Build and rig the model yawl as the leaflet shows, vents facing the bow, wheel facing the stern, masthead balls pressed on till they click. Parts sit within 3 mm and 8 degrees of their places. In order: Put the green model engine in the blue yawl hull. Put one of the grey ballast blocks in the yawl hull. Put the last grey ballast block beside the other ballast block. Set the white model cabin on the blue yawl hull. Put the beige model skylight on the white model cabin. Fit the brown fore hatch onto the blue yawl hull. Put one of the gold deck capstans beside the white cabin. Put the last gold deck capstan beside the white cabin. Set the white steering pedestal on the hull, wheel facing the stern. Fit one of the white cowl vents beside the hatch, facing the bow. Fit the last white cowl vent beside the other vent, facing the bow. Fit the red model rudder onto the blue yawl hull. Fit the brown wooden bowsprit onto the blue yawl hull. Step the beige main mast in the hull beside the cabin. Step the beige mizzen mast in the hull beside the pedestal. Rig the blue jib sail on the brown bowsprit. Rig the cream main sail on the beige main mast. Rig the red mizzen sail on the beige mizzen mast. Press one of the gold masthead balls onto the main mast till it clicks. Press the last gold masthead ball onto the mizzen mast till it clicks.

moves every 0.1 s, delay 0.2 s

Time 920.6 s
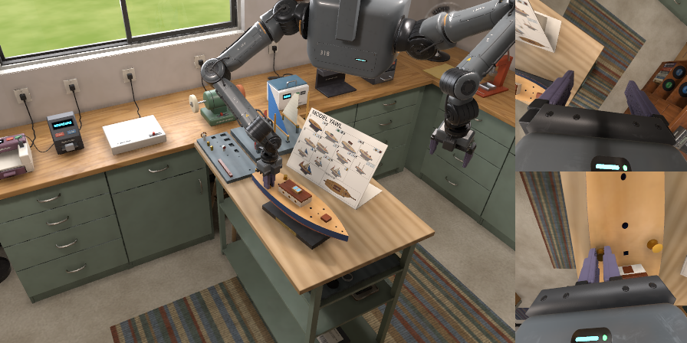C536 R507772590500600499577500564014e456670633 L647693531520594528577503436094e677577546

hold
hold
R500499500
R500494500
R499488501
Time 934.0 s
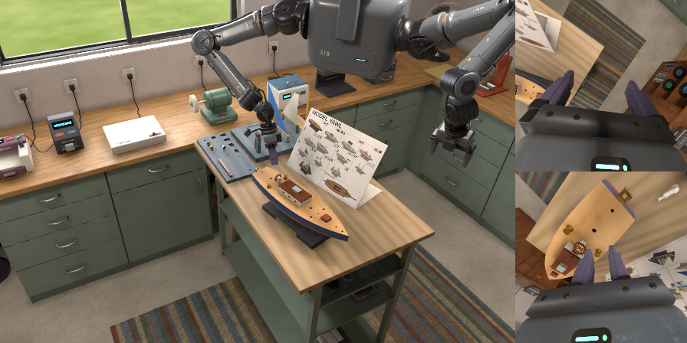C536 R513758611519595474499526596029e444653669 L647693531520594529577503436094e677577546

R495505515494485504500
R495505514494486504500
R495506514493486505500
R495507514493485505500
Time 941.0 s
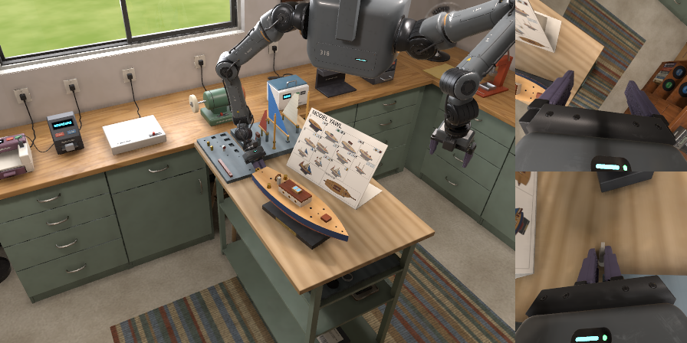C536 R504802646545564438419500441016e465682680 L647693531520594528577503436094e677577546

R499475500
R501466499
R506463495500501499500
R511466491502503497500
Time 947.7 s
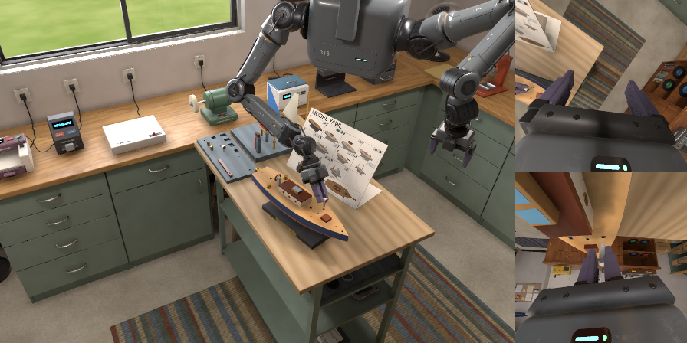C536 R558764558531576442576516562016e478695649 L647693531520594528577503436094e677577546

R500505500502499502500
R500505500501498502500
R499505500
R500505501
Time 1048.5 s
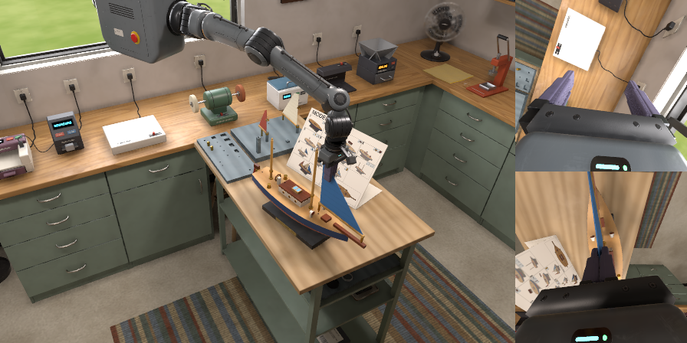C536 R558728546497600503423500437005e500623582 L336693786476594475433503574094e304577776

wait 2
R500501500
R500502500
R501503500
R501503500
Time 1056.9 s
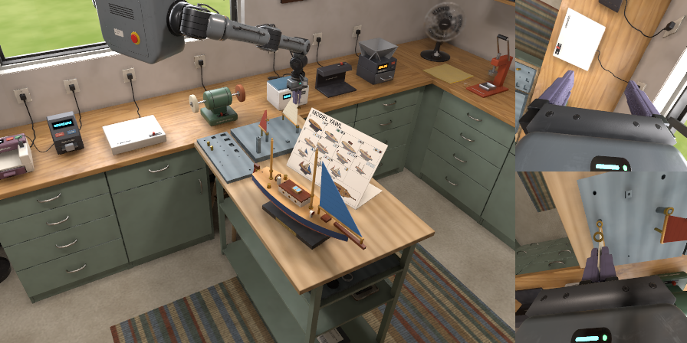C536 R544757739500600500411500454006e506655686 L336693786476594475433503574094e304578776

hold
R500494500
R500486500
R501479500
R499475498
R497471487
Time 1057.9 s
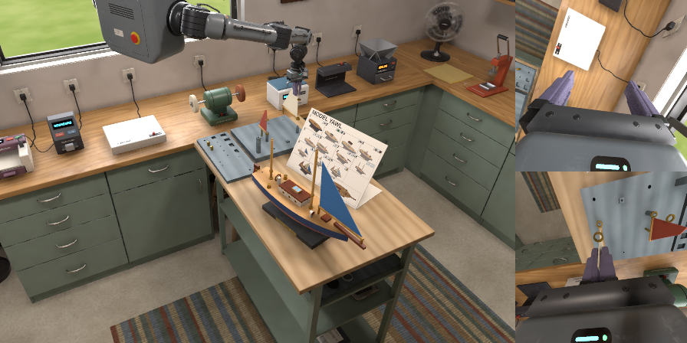C536 R543742734501600500411501454005e517647670 L336693786476594475433503574094e304578776

R492478450499497501500e509482445
R493479449499498501500e506478449
R494480449500498501500e502481450
R494480449500497501500
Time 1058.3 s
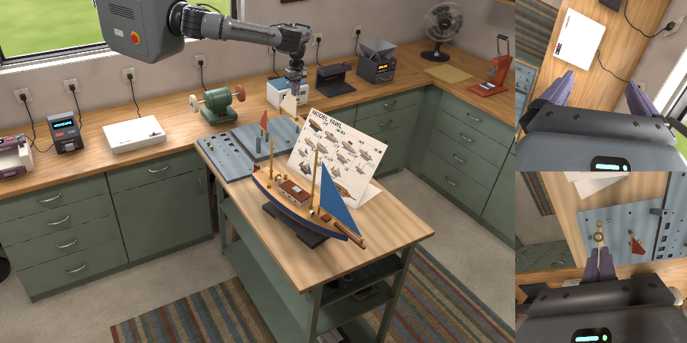C536 R539732713501600500413501450005e523640645 L336693786476594475433503574094e304578776

R496479449
R498479449499498501500
R499479449499497501500
R500478450500497500500
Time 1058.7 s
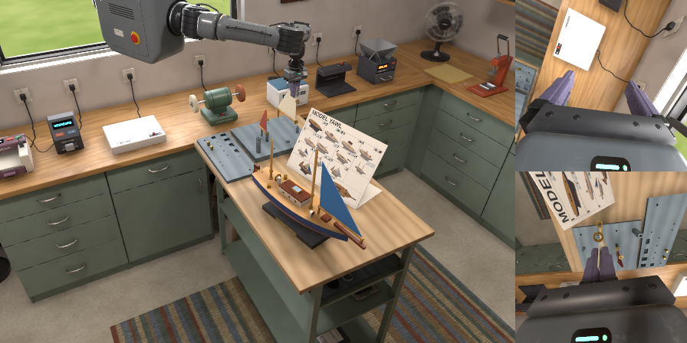C536 R537723690501600501415501448005e522632622 L336693786476594475433503574094e304578776

R501479451500498500500
R502479450500498500500
R504479450500498500500
R504479450500498501500
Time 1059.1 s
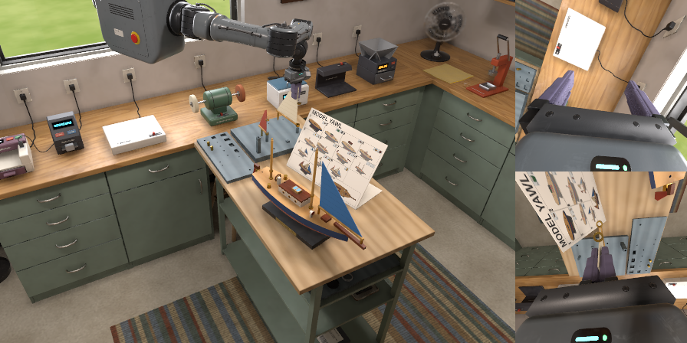C536 R536714671501600500417501445005e514626601 L336693786476594475433503574094e304578776

R504479451500498501500e472482468
R505478450499498500500e471475470
R506478449499498500500e471468476
R506478451500498500500e470462481
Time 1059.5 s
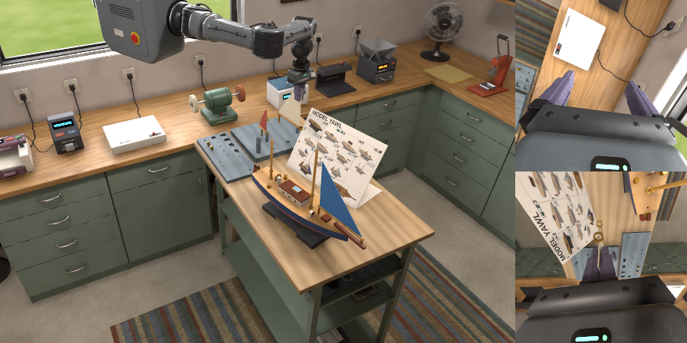C536 R538703646500600501419500442005e502619584 L336693786476594475433503574094e304578776

R505478451500498500500e470458487
R505477450500498500500e470456492
R505477450500498500500e472455498
R505478451500498500500e475466499
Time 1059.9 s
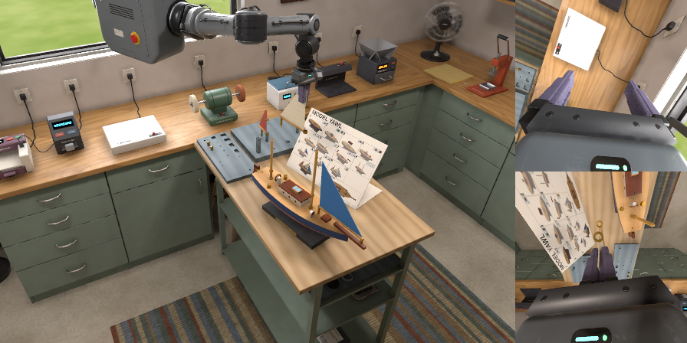C536 R539695626500600500421500439005e488603576 L336693786476594475433503574094e304578776

R504479450500498500500
R503479449
R503478450
R503479450
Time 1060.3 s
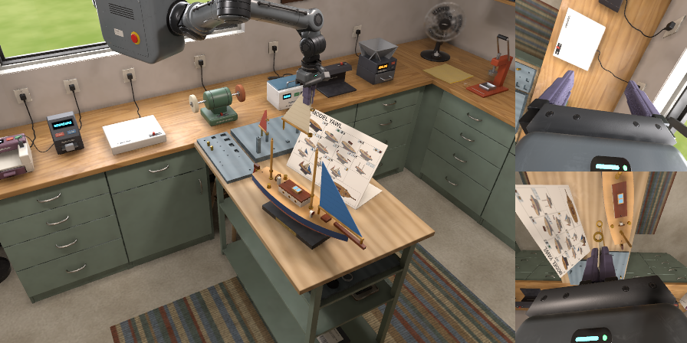C536 R541685604500600500423500437005e477588575 L336693786476594475433503574094e304578776

R503479450
R502481453
R501484458
R500489470
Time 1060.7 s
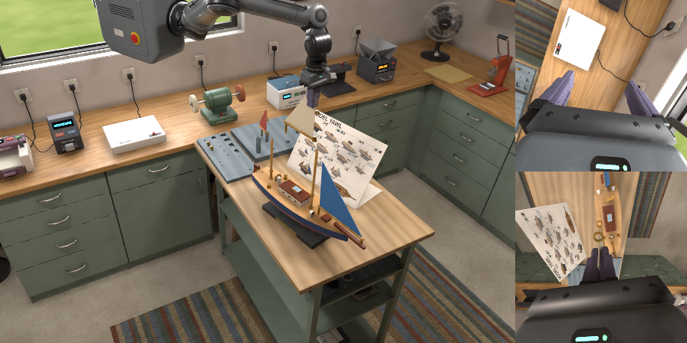C536 R542675582500600500423500436005e471582575 L336693786476594475433503574094e304578776

R500494482
R500498491
hold
hold
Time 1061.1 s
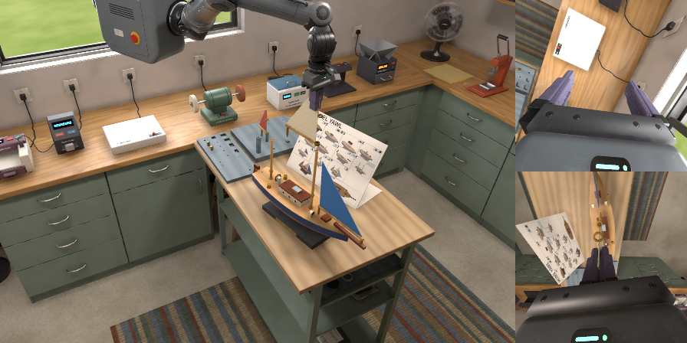C536 R543669566500600500423500436005e471580576 L336693786476594475433503574094e304578776

hold
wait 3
R501505500
R501510500
R500511500
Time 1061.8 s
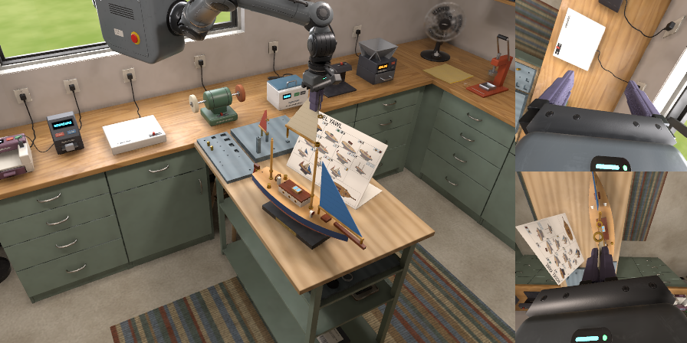C536 R543669564500600500423500436005e471580576 L336693786476594475433503574094e304578776

R500509500
R500509500
R500508500
hold
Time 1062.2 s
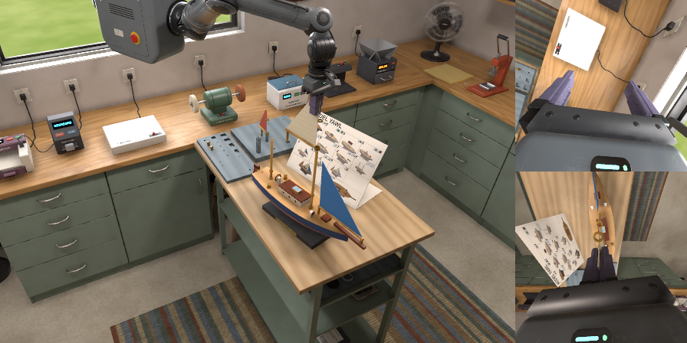C536 R543673564500600500423500436005e471582575 L336693786476594475433503574094e304578776

R500501500
hold
hold
R500505500
R500512500
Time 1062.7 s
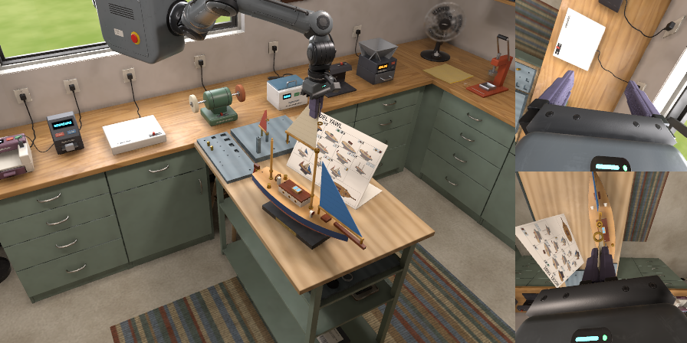C536 R543675564500600500423500436005e472583575 L336693786476594475433503574094e304578776

R500519500
R500524500
R500527500
R500527500
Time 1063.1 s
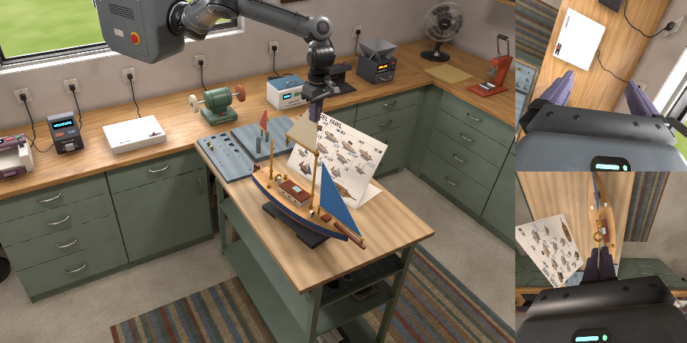C536 R543680564500600500423500436005e473585574 L336693786476594475433503574094e304578776

R500527499
R500526499
R500522500
R500518500
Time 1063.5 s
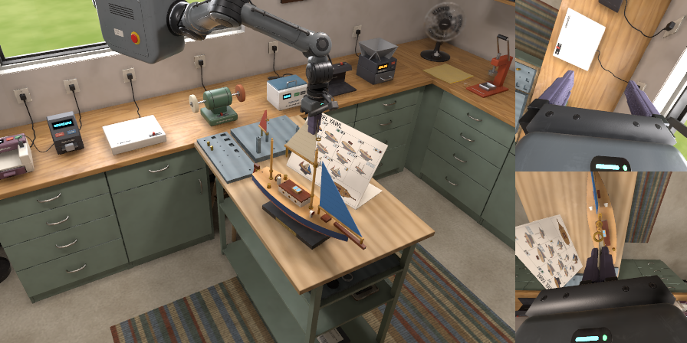C536 R543693564500600500423500436005e475591572 L336693786476594475433503574094e304578776

R500514500
R500511500e501508497
R501508500
R500506500
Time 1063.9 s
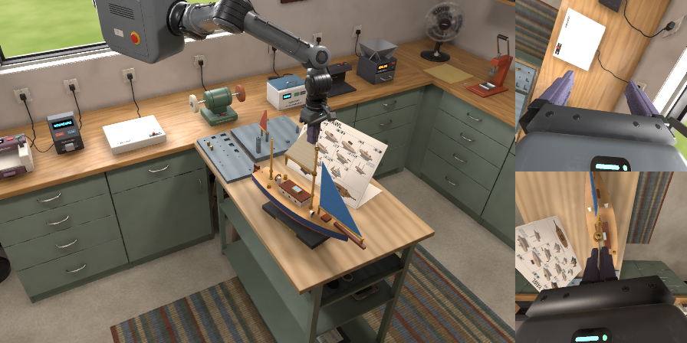C536 R543701564500600500423500436005e477595572 L336693786476594475433503574094e304578776

R500503500
hold
hold
R500506500
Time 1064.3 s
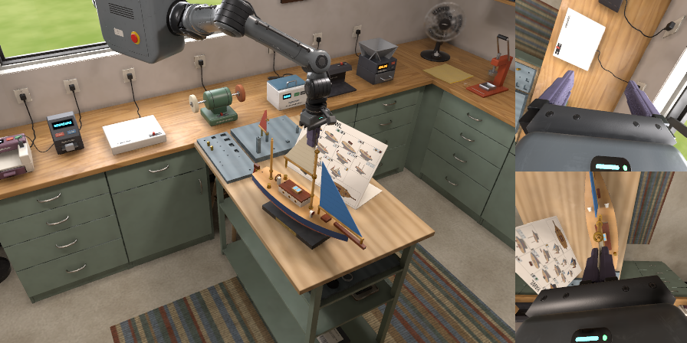C536 R543704564500600500423500436005e478597571 L336693786476594475433503574094e304578776

R500514500
R500522500
R500527500
R499526500
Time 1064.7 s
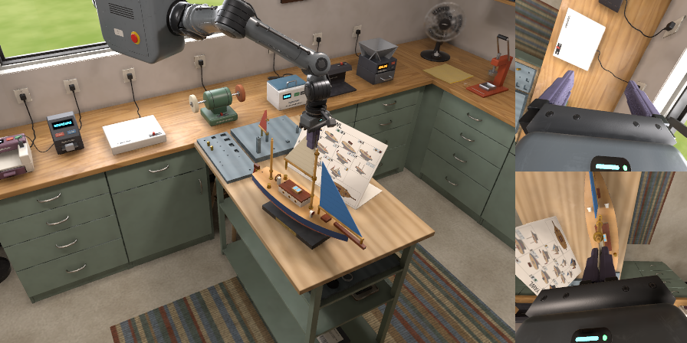C536 R543707564500600500423500436005e479598571 L336693786476594475433503574094e304578776

R500523500
R500517500
R500512501
R500509500
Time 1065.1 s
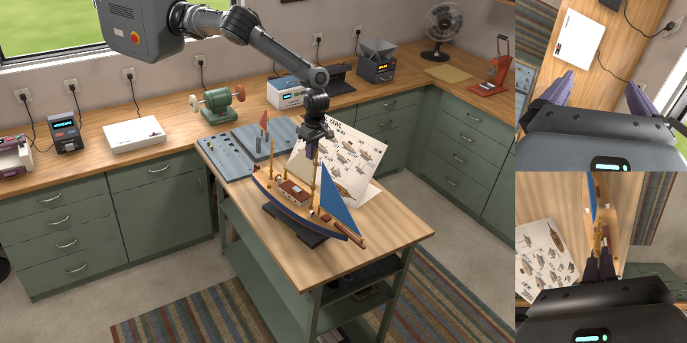C536 R543717564500600500423500436005e482604571 L336693786476594475433503574094e304578776

R500507500
R500504500
hold
hold
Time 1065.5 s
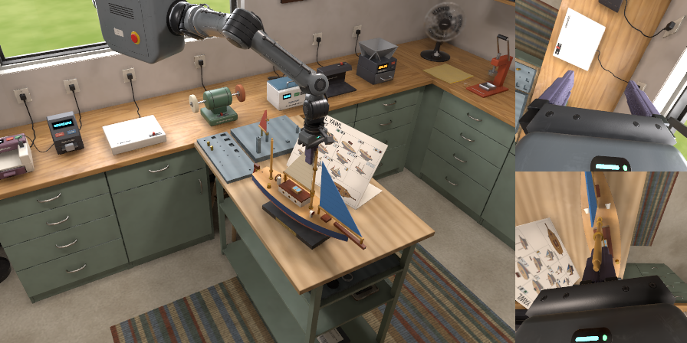C536 R543723564500600500423500436005e484606572 L336693786476594475433503574094e304578776

R500502500
R500505500500500500519
R500504500
hold
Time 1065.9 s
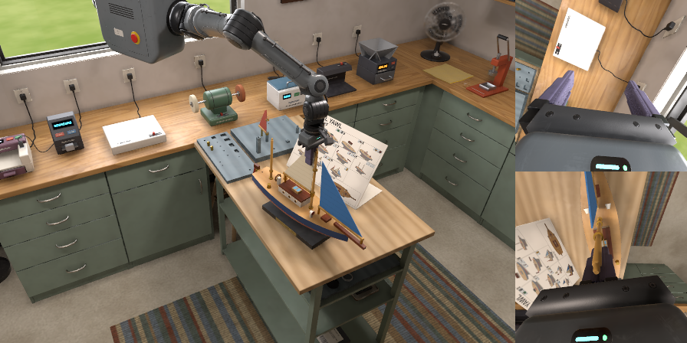C536 R543724564500600500423500436005e484606572 L336693786476594475433503574094e304578776

hold
hold
hold
R500499500
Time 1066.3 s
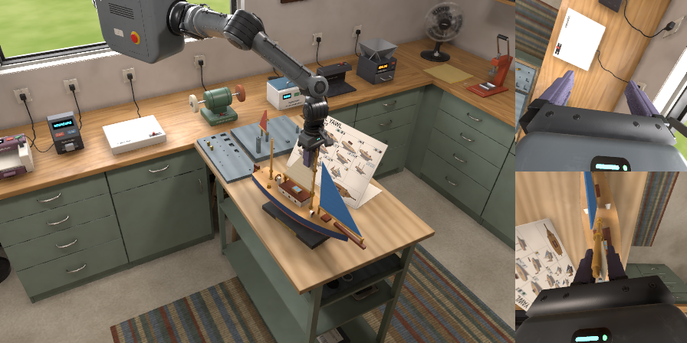C536 R543724564500600500423500436024e485607572 L336693786476594475433503574094e304578776

R500494500
R500486500
R500476499e489490496
R500468499
R500459500
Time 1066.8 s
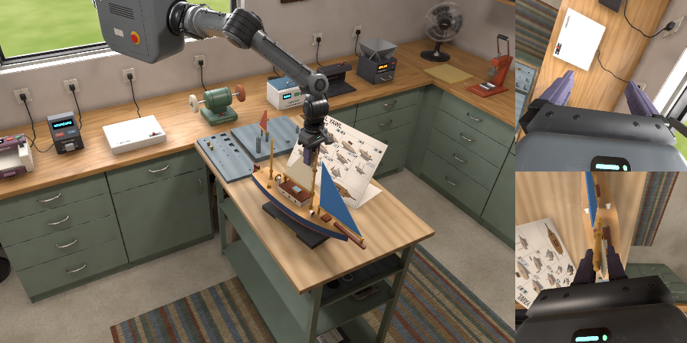C536 R543721564500600500423500436024e484605572 L336693786476594475433503574094e304578776

R499456505
R494476523
R488501541500501500500
R486513550501502500500
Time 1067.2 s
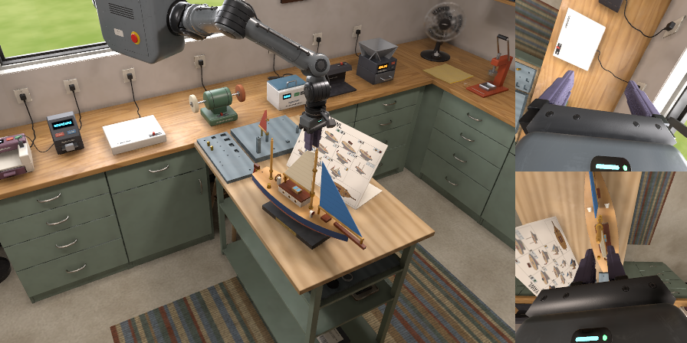C536 R543704565500600500423500436024e478597571 L336693786476594475433503574094e304578776

R486514550500503500500
R487515550500502500500
R487516550501502500500e510514501
R487516549501503500500e512515502
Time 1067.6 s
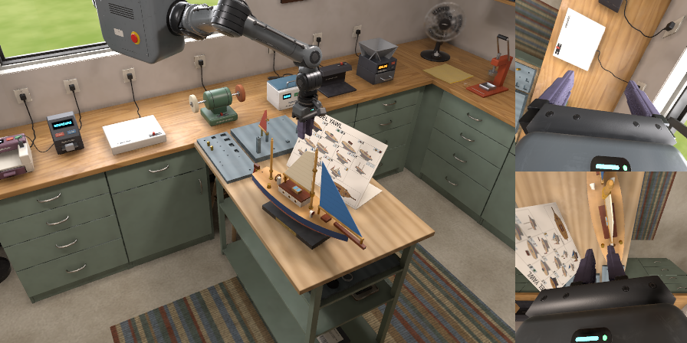C536 R537707585500600500421500439024e476597570 L336693786476594475433503574094e304578776

R487516549500503500500e517514506
R488516550500502500500e522516509
R489516550500502501500
R489516549500503501500
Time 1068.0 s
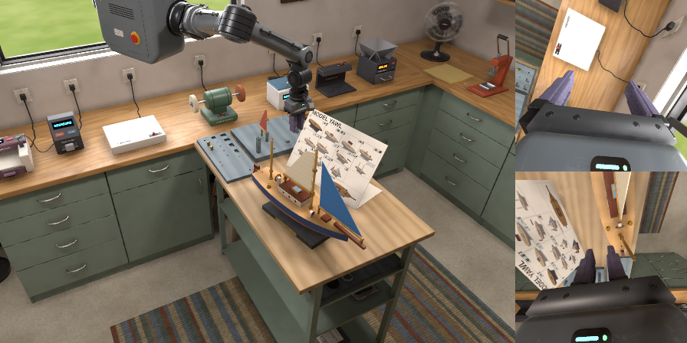C536 R532714607501600500419500442024e482603571 L336693786476594475433503574094e304578776

R488516549500503500500
R488516548500503500500
R489516549500503500500
R489516549500503500500
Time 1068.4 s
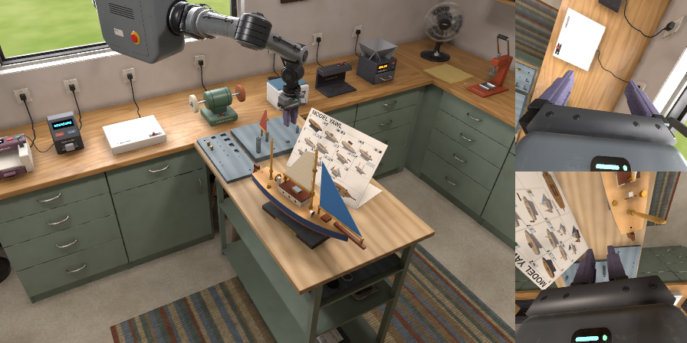C536 R527721629500600500416500445024e494611578 L336693786476594475433503574094e304578776

R488516550501502500500
R488516550500502500500
R488515549500503500500
R487515549
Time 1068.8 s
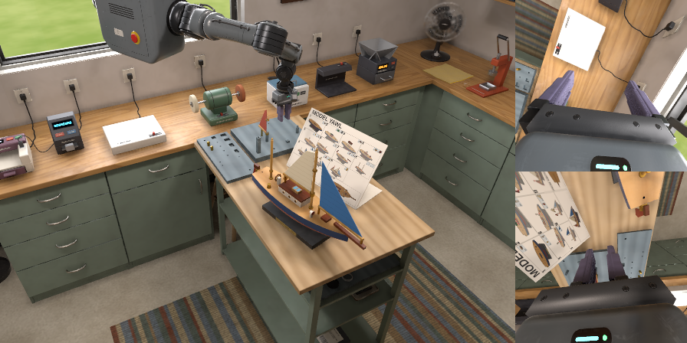C536 R522729651500600500414500449024e507621590 L336693786476594475433503574094e304578776

R487516549500502500500
R487515550500503499500
R487515549
R486515549500501500500e510522548
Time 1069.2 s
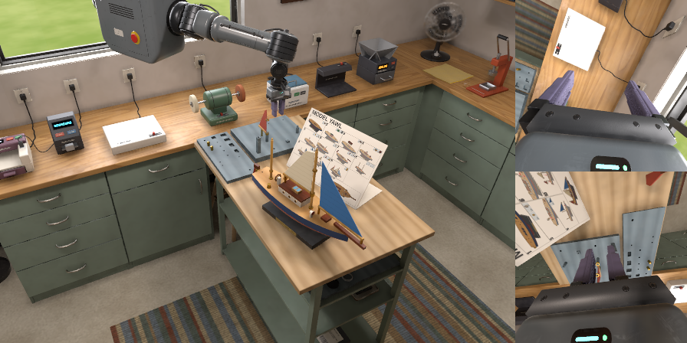C536 R517736673500600500412500452024e517634607 L336693786476594475433503574094e304578776

R486515549
R487515549
R486516547
R487515545
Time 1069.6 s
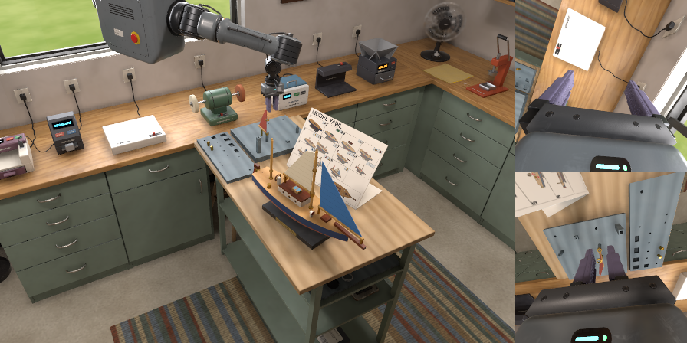C536 R511742695500600500411500454024e521644629 L336693786476594475433503574094e304578776

R488513539
R491510528
R495507516
R498504507
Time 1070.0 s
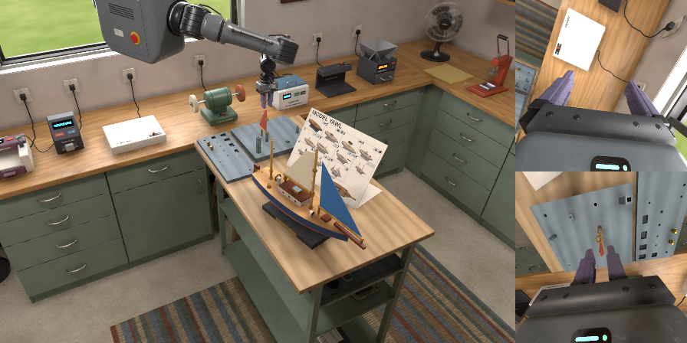C536 R506748712500600499411500454024e520653648 L336693786476594475433503574094e304578776

hold
hold
hold
hold
